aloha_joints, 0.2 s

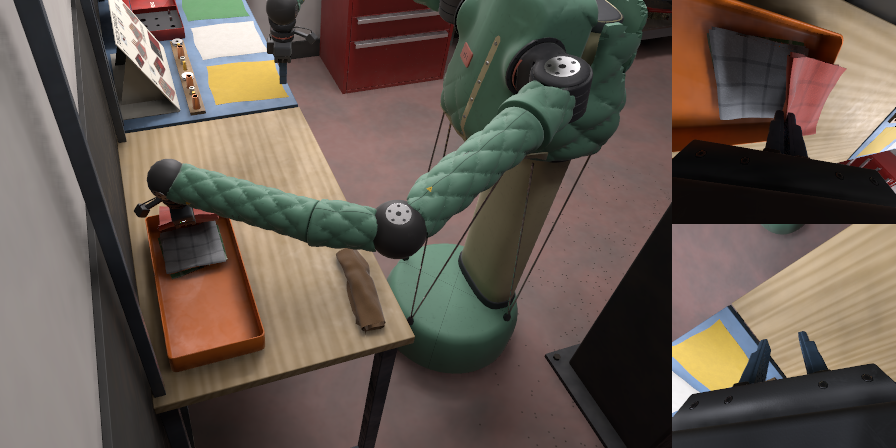R joints 87 67 -87 128 -91 91 -103, 599 -307 1062, 0 0 -100, 26 96 0, 40. L joints 78 29 -81 68 99 -83 -144, 948 114 965, -14 -34 -93, 0 -94 34, 4. Torso joints 732. Base. Camera 966 1176 2011, -25 -65 -72, -95 31 5
[1.355, 0.500, -1.406, 1.187, 1.732, -1.443, -2.522, 0.03, 1.516, 1.168, -1.519, 2.242, -1.596, 1.584, -1.802, 0.37, 0.732, 0.000, 0.000, 0.000]

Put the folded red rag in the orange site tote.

[1.340, 0.518, -1.391, 1.188, 1.743, -1.433, -2.547, 0.00, 1.516, 1.168, -1.519, 2.242, -1.596, 1.584, -1.801, 0.37, 0.732, 0.000, 0.000, 0.000]
